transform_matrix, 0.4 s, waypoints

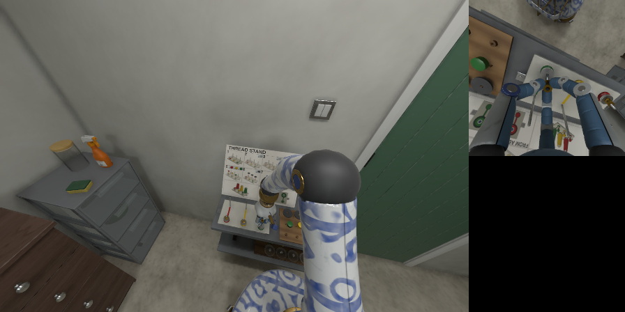R 409 160 77, -1 0 -100, -1 100 0, 8, tips 0 -11 146, 12 6 146, -10 6 146. Base. Camera 21 177 784, 73 23 -65, 30 -95 0
matrix: -1.000 -0.007 -0.007 0.409 -0.007 1.000 -0.003 0.160 0.007 -0.003 -1.000 0.077; gripper: 0.008; thumb: 0.000 -0.011 0.146; index: 0.012 0.006 0.146; middle: -0.010 0.006 0.146
base: 0.000 0.000 0.000

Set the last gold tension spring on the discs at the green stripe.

matrix: -1.000 -0.007 -0.007 0.410 -0.007 1.000 -0.003 0.159 0.007 -0.003 -1.000 0.073; gripper: 0.000; thumb: 0.000 0.000 0.140; index: -0.004 -0.003 0.137; middle: 0.005 0.000 0.137
